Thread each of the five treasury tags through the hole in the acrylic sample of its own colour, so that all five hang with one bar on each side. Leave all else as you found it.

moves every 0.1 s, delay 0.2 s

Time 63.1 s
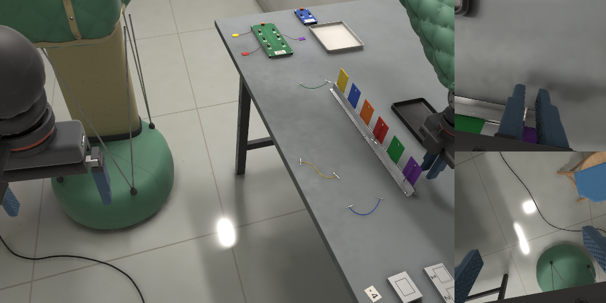C548 R441612323500600500401500484110e325580371 L608667383500600500527500404013e565564495

L497485501500504500500
L495473500499509500500
L490461499500513500500
L481458496500516500500
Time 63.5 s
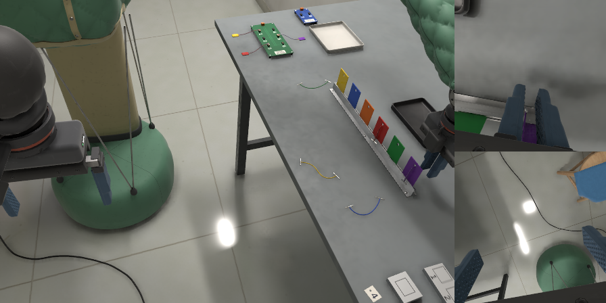C548 R441612323500600500401500484110e325580371 L608664383500600500525500403013e565563496

L471464492500517500500
L462479489500517500500
L454494486500517500500
L455513487501517500500
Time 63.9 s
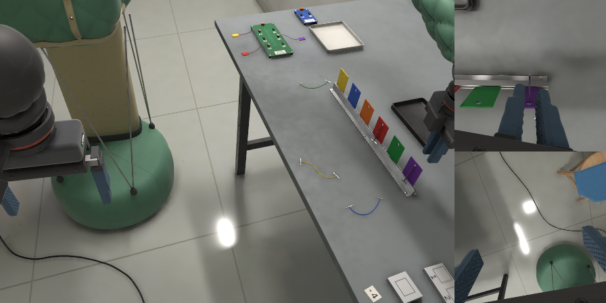C548 R441612323500600500401500484110e325580371 L599648380500600499500499400013e564558499

L460527488500517500500
L469536491500516500500
L478538494500514500500
L487530498499509500500e494506474
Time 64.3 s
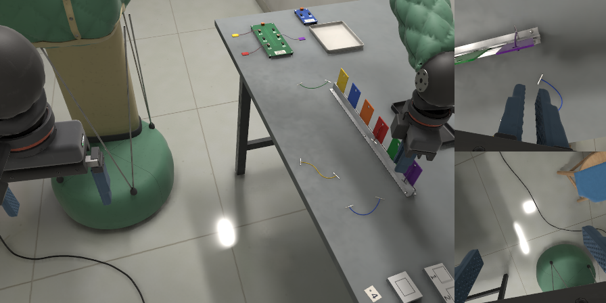C548 R441612323500600500401500484110e325580371 L581656374500600500476500403013e563558493

L492521500499505500500e492498475
L496507500e493497479
hold
L499498502500500500500
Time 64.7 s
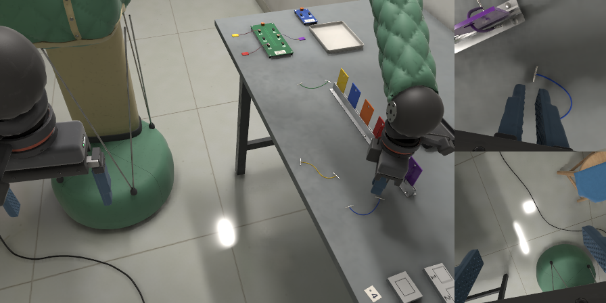C548 R441612323500600500401500484110e325580371 L577668373500600500465500406013e562558489

hold
hold
hold
L499503501
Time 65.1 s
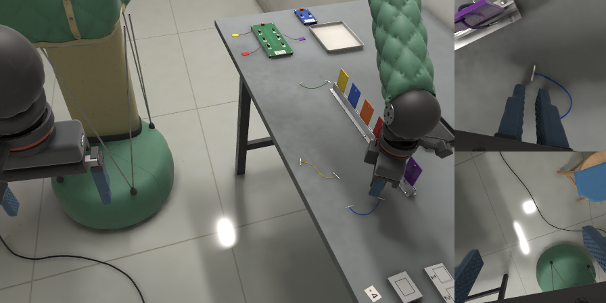C548 R441612323500600500401500484110e325580371 L577668372500600500464500407013e561557488

L500509501500501500500
L500511502
L499508501
L499504501
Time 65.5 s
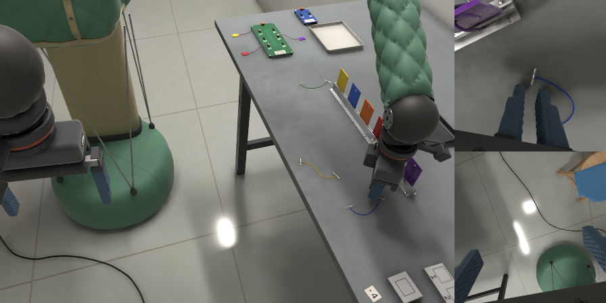C548 R441612323500600500401500484110e325580371 L577671372500600500464500407013e561558487

hold
hold
L499498502500500500487
hold
hold
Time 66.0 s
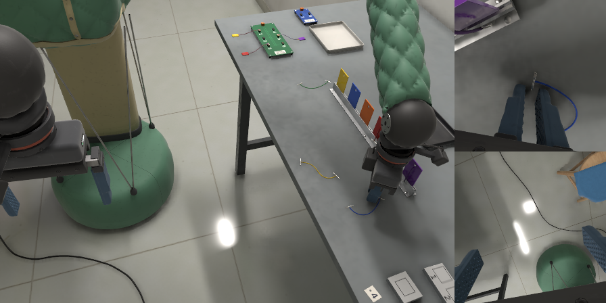C548 R441612323500600500401500484110e325580371 L577674372500600500463500407013e561559486

hold
hold
hold
L499492503
L498485506500498500500
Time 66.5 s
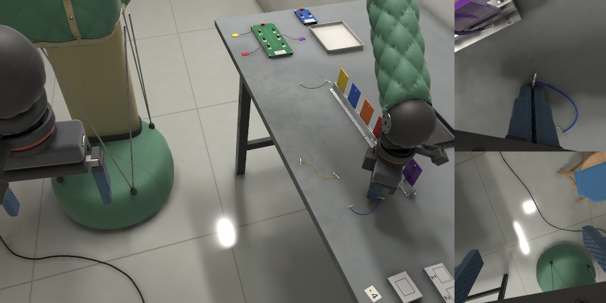C548 R441612323500600500401500484110e325580371 L577674373500600500463500407001e561559486

L498473512500495500500
L497463520500492500500
L497458528500488500500
L496460535500486500500
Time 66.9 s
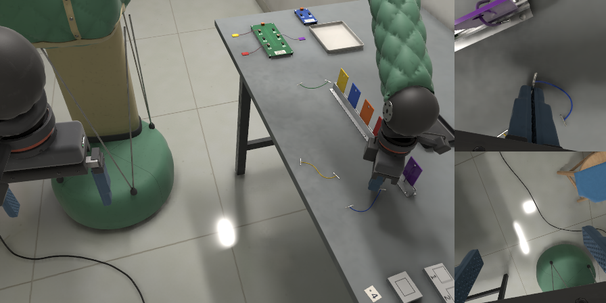C548 R441612323500600500401500484110e325580371 L577666376500600500468500405001e562558490

L496468540500486500500
L496475543501486500500
L497483542501487500500
L497490539501489500500
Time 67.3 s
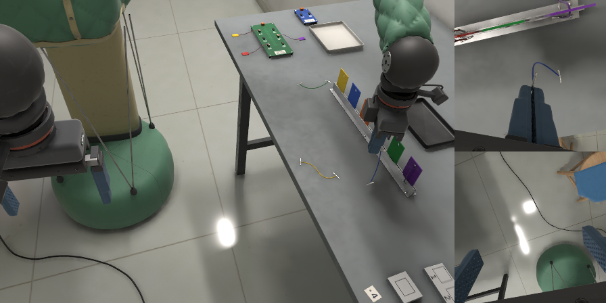C548 R441612323500600500401500484110e325580371 L575652390500600499486499401001e566557510

L496495538501489500500
L496496535501490500500
L497497532501492501500
L497498527501494501500
